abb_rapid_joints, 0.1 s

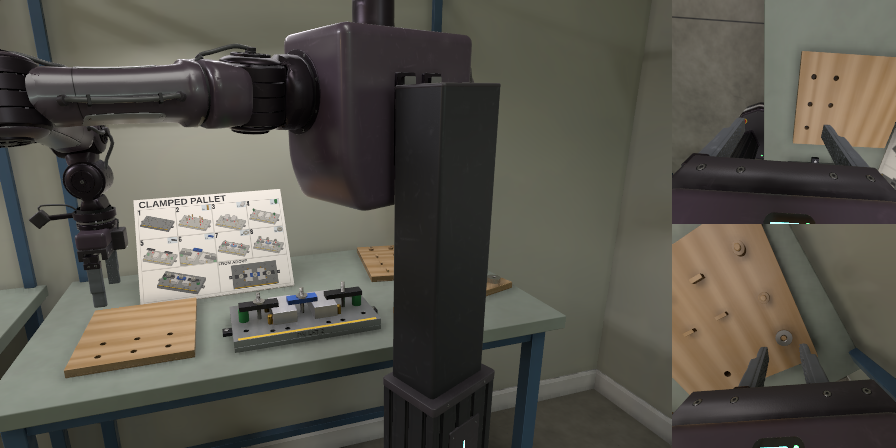R joints 82 56 -123 46 -56 23 -130, 486 -580 84, 0 0 -100, 62 -79 0, 40. L joints 99 90 -111 117 -79 -6 2, 347 409 195, 0 0 -100, 91 -40 0, 102. Torso joints 888. Base. Camera -537 547 525, 76 -59 -27, -62 -79 -2
T_ROB_R: MoveAbsJ [81.7,56.2,-122.5,46.0,-56.0,22.6,-129.8], vmax, fine, tool0;
T_ROB_R: g_MoveTo 40.4;
T_ROB_L: MoveAbsJ [98.9,90.4,-111.1,116.9,-79.1,-5.7,2.2], vmax, fine, tool0;
T_ROB_L: g_MoveTo 101.7;
Set_torso [888.4];
Set_base [0.0,0.0,0.0];

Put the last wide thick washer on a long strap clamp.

T_ROB_R: MoveAbsJ [81.6,56.5,-122.4,46.5,-55.7,22.1,-129.5], vmax, fine, tool0;
